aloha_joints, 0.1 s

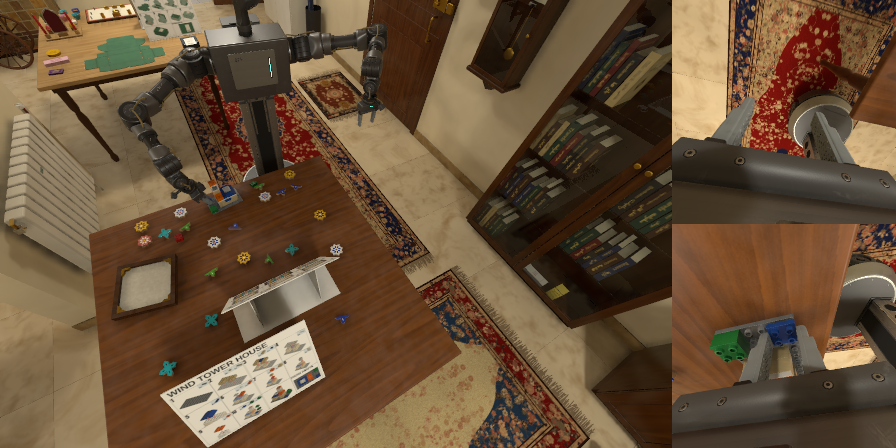R joints 80 50 -109 77 -59 19 14, 511 -389 26, -9 33 -94, -97 -26 1, 31. L joints 124 71 -127 114 -82 8 -42, 406 500 212, 0 0 -100, 14 -99 0, 70. Torso joints 727. Base. Camera 1540 -150 1156, -50 23 -83, 36 93 5
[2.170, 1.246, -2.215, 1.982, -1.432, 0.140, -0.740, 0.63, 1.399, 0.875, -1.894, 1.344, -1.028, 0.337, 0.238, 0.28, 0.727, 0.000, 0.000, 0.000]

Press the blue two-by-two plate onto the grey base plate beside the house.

[2.170, 1.243, -2.214, 1.981, -1.433, 0.142, -0.739, 0.63, 1.397, 0.872, -1.895, 1.342, -1.028, 0.336, 0.238, 0.00, 0.726, 0.000, 0.000, 0.000]
